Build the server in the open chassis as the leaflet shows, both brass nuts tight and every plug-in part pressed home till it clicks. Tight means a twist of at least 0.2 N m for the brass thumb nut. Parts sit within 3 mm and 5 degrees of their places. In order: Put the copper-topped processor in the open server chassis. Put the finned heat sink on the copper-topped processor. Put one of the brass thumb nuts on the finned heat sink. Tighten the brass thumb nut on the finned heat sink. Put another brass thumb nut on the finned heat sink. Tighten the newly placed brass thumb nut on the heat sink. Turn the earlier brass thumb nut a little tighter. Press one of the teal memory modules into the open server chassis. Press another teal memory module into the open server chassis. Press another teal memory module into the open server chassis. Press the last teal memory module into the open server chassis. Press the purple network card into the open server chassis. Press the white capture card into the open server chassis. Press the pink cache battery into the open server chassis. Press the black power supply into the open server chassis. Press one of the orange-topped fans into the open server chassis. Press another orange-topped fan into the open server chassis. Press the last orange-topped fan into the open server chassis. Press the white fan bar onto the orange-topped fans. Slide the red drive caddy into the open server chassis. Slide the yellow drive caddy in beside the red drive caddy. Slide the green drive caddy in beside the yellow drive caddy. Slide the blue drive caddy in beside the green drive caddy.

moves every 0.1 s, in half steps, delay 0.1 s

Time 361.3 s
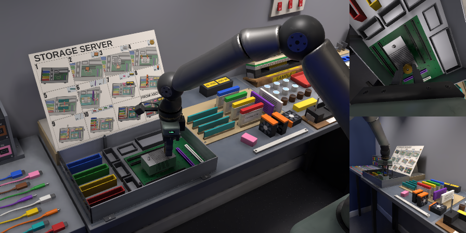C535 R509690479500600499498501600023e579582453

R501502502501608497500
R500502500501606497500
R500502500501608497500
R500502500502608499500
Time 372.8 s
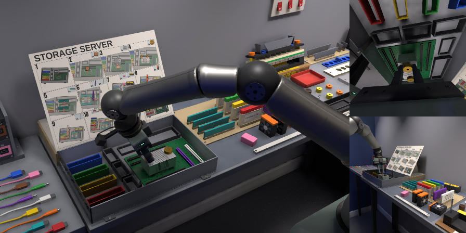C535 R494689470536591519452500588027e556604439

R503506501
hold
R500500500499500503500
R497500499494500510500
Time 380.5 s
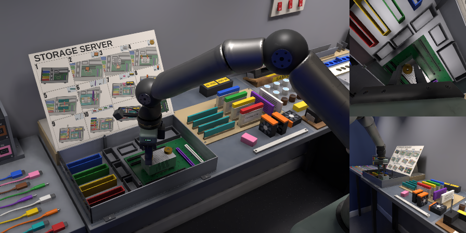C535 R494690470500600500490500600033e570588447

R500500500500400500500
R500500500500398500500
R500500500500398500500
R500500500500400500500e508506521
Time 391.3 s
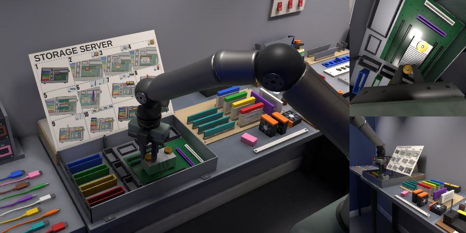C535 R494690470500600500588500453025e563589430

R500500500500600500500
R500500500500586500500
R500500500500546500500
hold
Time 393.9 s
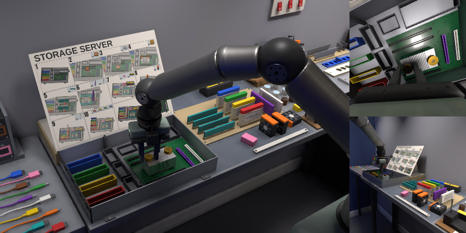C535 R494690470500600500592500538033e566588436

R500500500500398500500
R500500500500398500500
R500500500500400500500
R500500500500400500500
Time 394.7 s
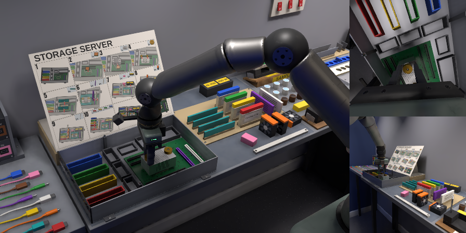C535 R494690470500600500462500592033e571588449

R500500500500400500500
R500500500500398500500
R500500500500398500500
R500502500500400500500
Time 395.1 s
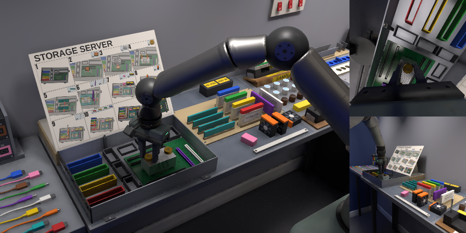C535 R494690470500600500408500538033e573590456

R500500500500400500500
R500500500500416500500
R500500500500456500500
R500500500500488500500
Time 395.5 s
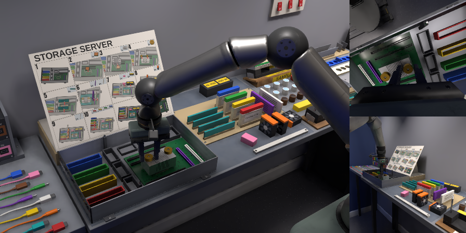C535 R494690470500600500406500467033e575592462

hold
hold
R500500500500500500480
hold
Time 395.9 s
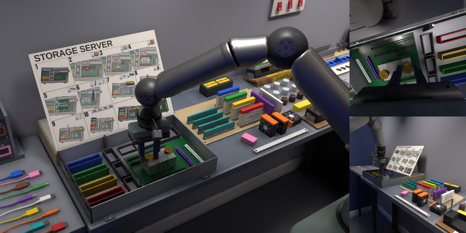C535 R494690470500600500408500462033e575592462

hold
hold
R502500499500518500500
R502500499500560500500
R502500499500594500500
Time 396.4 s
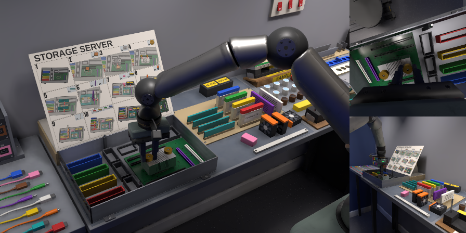C535 R494690470500600500406500467025e575592462

R502500499500608500500
R502500499500610500500
R502500499500610500500
R502500499500610500500
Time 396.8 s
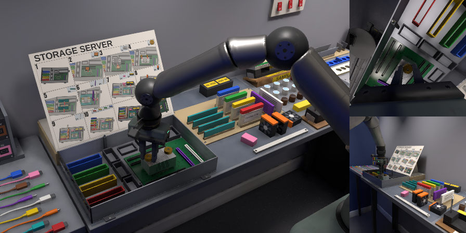C535 R494690470500600500409500542025e573590456

R502500499500610500500
R502500499500610500500
R502500499499610498500
R502500499499610498500
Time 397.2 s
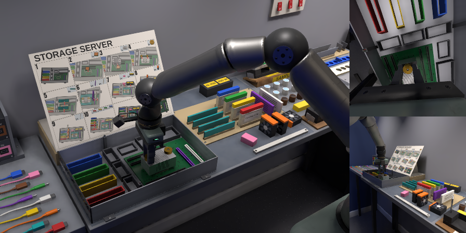C535 R494690470500600500471500596025e571588449

R502500499500610500500e485498462
R502500499500608500500
R502500499499608498500
R502500499499608498500
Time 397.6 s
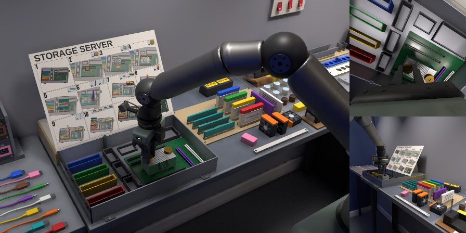C535 R494690470500600500552500586025e568587441

R502500499500608500500
R502500499500608500500
R502500499500608500500
R502502499500608500500
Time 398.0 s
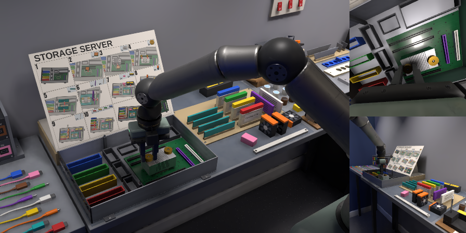C535 R494690470500600500598500519025e565588435

R502502499500608500500
R502502499500604500500
R502500499500586500500
R502500499500570500500
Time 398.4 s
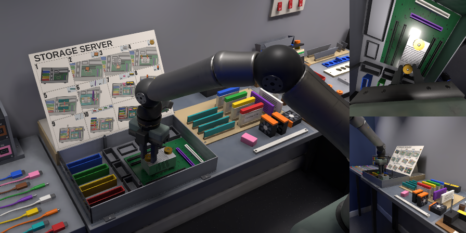C535 R494690470500600500581500441025e563589428

R502500499500556500500
R502500499500546500500
R500500500499534498500
R500500500499522498500
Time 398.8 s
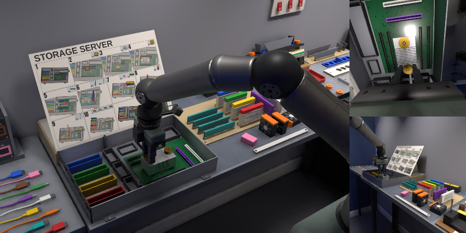C535 R494690470500600500547500412024e561591425

R500502500500510500500
hold
hold
R500502500500542500500
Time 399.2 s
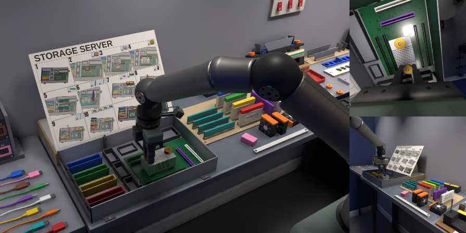C535 R494690470500600500538500407023e561591424

R500502500500578500500
R500502500500556500500
R500500500500522500500
hold
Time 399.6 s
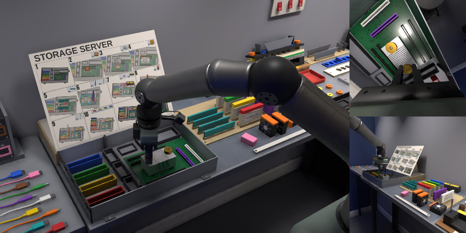C535 R494690470500600500504500400023e560592422

hold
R500500500500504500512
hold
hold
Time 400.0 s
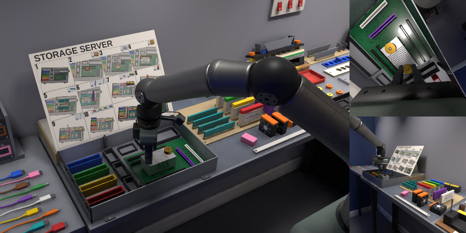C535 R494690470500600500502500400034e560592422

hold
hold
hold
R501480502500498500500
R504464502500492500500
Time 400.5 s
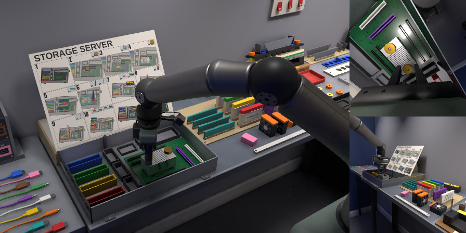C535 R494690470500600500501500400035e560592422

R510472506500476500500
R515492510500458500500
R519498512500452500500
R521500513500450500500
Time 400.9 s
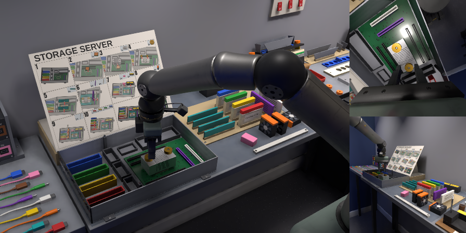C535 R496685472500600500519500402035e563588423

R519500512500450500500e511486512
R520500514500450500500e511488512
R519500512500450500500
R520500511500452500500
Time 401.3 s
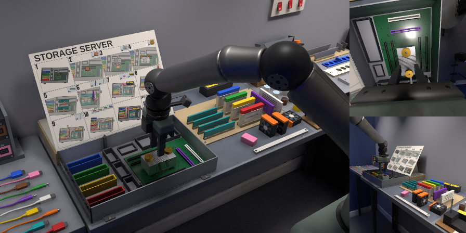C535 R501685475500600500555500416035e565585426

R519498512500452500500
R519500512500450500500
R519500512500450500500
R519500512500452500500
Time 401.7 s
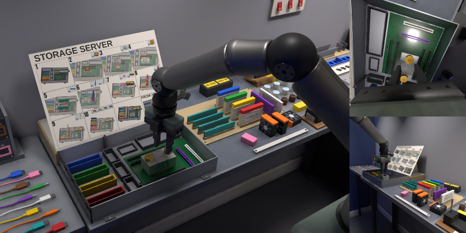C535 R505685477500600500582500443035e569582430

R515508510500462500500
R511514507500474500500
R506522503500486500500
R503526501
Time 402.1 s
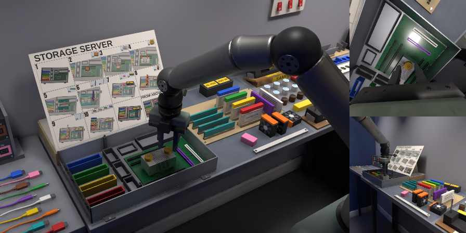C535 R509687479500600500595500470035e571581434

R500518500
hold
hold
R500500500500502500478
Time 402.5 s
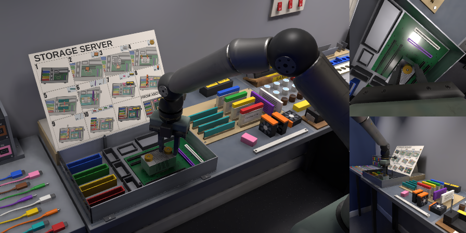C535 R509690480500600500596500472035e570582435

hold
hold
hold
R500500500499504498500
R500500500499526498500
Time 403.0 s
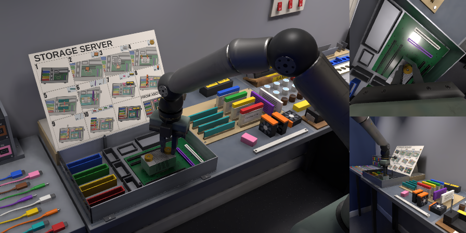C535 R509690480499600500596501471023e570582435

R500500500500554500500
R500500500500572500500
R500500500500578500500
R500500500500570500500
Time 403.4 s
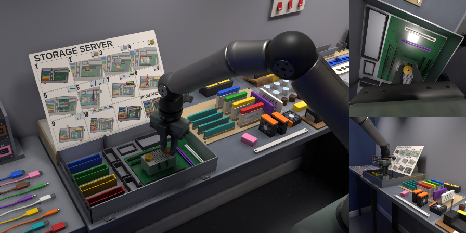C535 R509690480500600500580500440023e569583432

R500500500500558500500
R500500500500546500500
R500500500500534500500
R500500500500520500500
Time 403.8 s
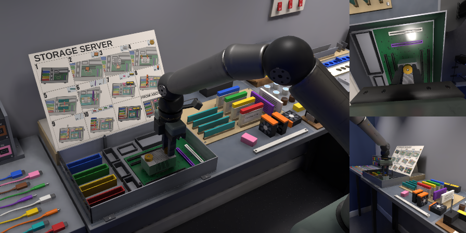C535 R509690480500600500548500412023e567584429

hold
hold
R500500500500504500512
hold
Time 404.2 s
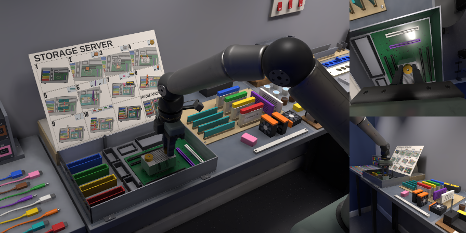C535 R509690480500600500541500409023e567585428

R500498500
hold
hold
hold
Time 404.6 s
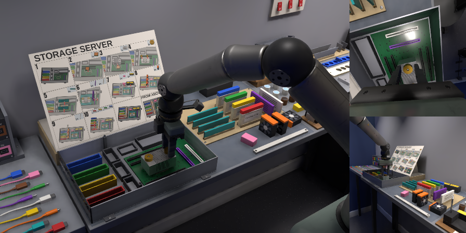C535 R509690480500600500540500408035e567584428

R500482500
R505462504
R520458518500498500500
R538466538500496500500
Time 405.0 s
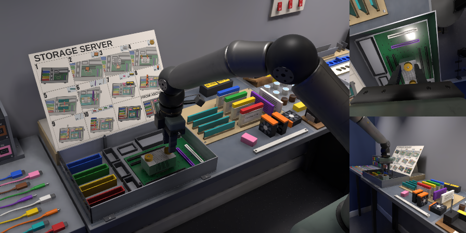C535 R510685480499600500540500408035e568583427

R557488555499494498500
R567506563500494500497
R569516567500492500500
R571514567500492500500
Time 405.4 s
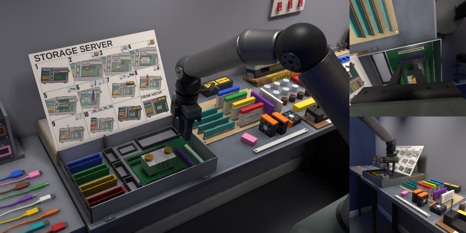C535 R523683493500600500544500410032e573579433

R572514569500494500500
R572514569500494500500
R569516567500492500500
R568516565502492499497
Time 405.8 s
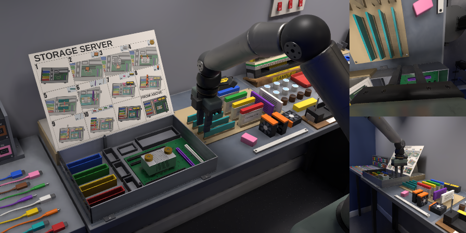C535 R539686508499600500549500413032e578578443

R562512559502494499500
R552512550500494500500
R534516535
R520520518
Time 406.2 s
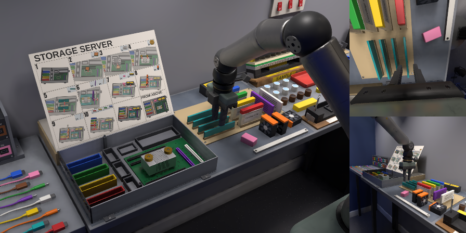C535 R552690521500600500553500415029e582579452

R508514507
hold
hold
hold
R500500500
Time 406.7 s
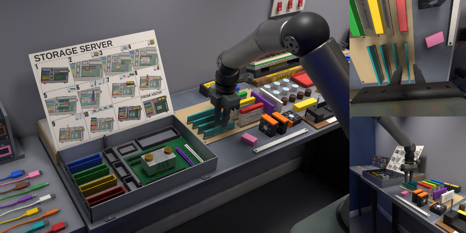C535 R553692522500600500553500415029e582580455

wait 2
R500516500
R500530500
R500530500
R500524500
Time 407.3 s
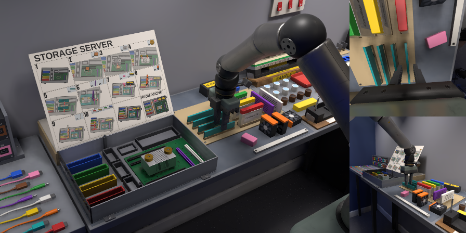C535 R553696522500600500553500415029e581582456

R499514498
hold
hold
R500500500500498500471
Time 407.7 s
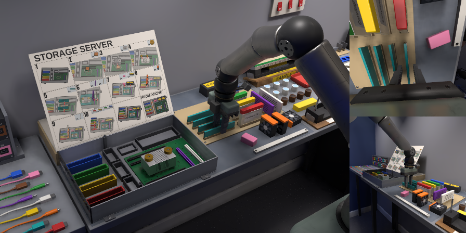C535 R553699522500600500553500416029e580583457

Re493502495
hold
R500500500
hold
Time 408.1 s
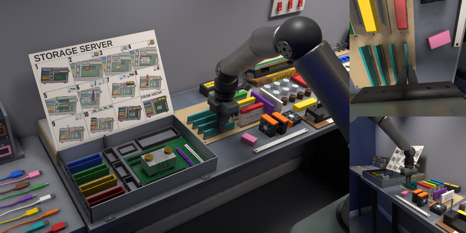C535 R553699522500600500554500416005e579584456

hold
hold
R500480500
R497458499
R491438496
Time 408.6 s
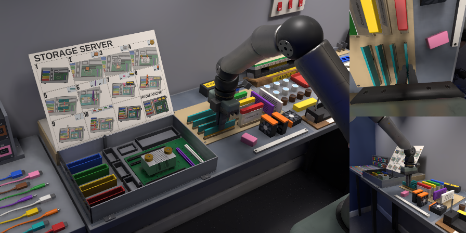C535 R553696522500600500554500416005e580583455

R480428489
R454436476
R431454464
R415476457
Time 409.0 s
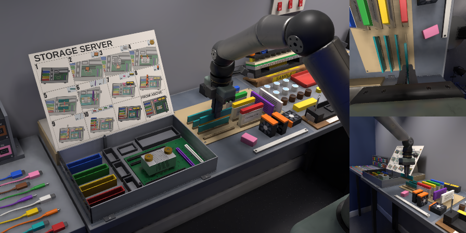C535 R545681518500600500554500416005e582577449

R411490454
R408498454
R407500452
R408500454
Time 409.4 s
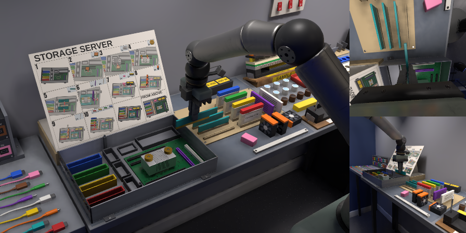C535 R525679508500600500554500416005e575580443

R408500454
R410502453
R413504453
R423516459
